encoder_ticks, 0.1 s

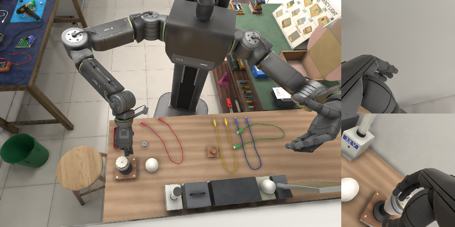R joints 97 53 -102 112 61 -58 56, 549 -170 158, 1 0 -100, 97 24 1, 39, tips 12 14 104, 20 65 105, 5 65 105, -8 34 55, -18 33 50. L joints 75 56 -22 95 101 -63 99, 540 236 563, 15 -98 10, -94 -11 33, 81, tips 13 10 103, 18 -89 104, 3 -89 105, -11 -90 102, -24 -88 86. Torso joints 654. Base. Camera 767 1 898, -48 -6 -88, -22 97 6
3151,2646,886,3318,2740,1391,2681,39,12,14,104,20,65,105,5,65,105,-8,34,55,-18,33,50,2898,2680,1793,3130,3194,1328,3169,81,13,10,103,18,-89,104,3,-89,105,-11,-90,102,-24,-88,86,654,0,0,2048

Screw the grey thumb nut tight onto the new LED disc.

3100,2674,867,3438,2634,1380,2772,36,12,16,104,20,64,105,5,63,105,-9,34,56,-18,32,50,2892,2682,1794,3132,3194,1331,3168,81,13,10,103,18,-89,104,3,-89,105,-11,-90,102,-24,-88,86,656,0,0,2048
